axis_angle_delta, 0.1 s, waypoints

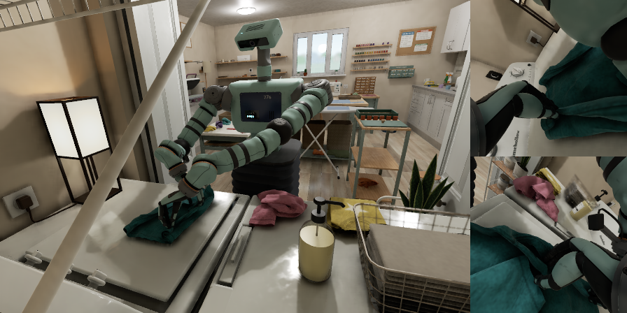R 477 -131 36, -1 -5 -100, 24 97 -5, 29, tips 13 18 105, 18 60 105, 3 60 105. L 615 -132 45, 29 -1 -96, -39 91 -12, 0, tips 14 -34 106, 19 -44 106, 4 -40 105. Base. Camera 1065 296 470, -86 -38 -35, -38 92 -6

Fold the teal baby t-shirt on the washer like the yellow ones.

right position: 0.0 0.3 -0.5; rotation: -0.63 -0.72 0.28 0.3; gripper: 3.0; thumb: 0.0 0.0 0.0; index: 0.0 0.0 0.0; middle: 0.0 0.0 0.0
left position: 0.0 0.1 0.1; rotation: 0.67 0.63 -0.40 0.7; gripper: 0.0; thumb: 0.2 -3.1 -1.3; index: -0.3 1.8 -0.8; middle: 0.0 0.7 -0.4
base: 0.0 0.0 0.1
